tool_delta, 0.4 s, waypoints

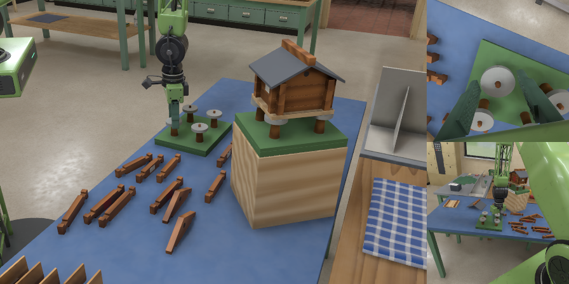R -112 608 1206, 0 100 0, -21 0 98, 61. Base. Camera 676, 1 49 87, 100 -2 0

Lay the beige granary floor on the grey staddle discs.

R458511468500500504500 B500500500
